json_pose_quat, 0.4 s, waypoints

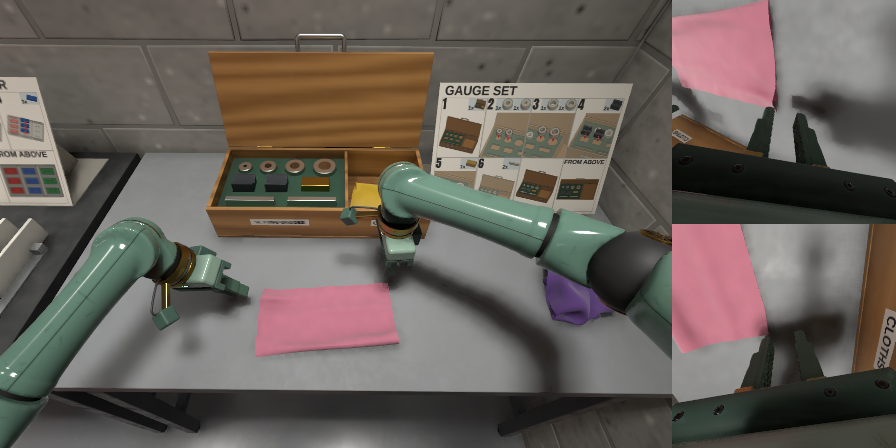R 484 -106 51, 0 0 -100, 100 8 0, 26. L 422 191 52, 14 -48 -87, 22 87 -44, 24. Base. Head 0 50. Camera 126 0 603, 64 0 -77, 0 -100 0
{"right": {"position": [0.484, -0.106, 0.051], "rotation": [0.001, -0.677, -0.736, 0.001], "gripper": 0.026}, "left": {"position": [0.422, 0.191, 0.052], "rotation": [0.097, 0.090, 0.962, -0.239], "gripper": 0.024}, "base": [0.000, 0.000, 0.000], "head": [-0.002, 0.872]}

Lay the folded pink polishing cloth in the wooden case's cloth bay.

{"right": {"position": [0.433, -0.145, 0.118], "rotation": [0.000, -0.678, -0.735, 0.002]}, "left": {"position": [0.436, 0.176, 0.118], "rotation": [0.095, 0.090, 0.962, -0.239]}}
